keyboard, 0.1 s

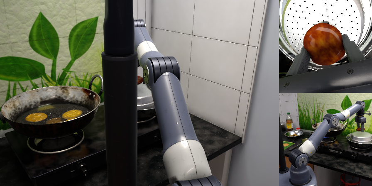R -12 384 1108, 1 99 11, 99 1 -12, 60. Camera 639, 0 37 93, 100 -1 0

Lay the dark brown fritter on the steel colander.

> a1 f6 w4 x1
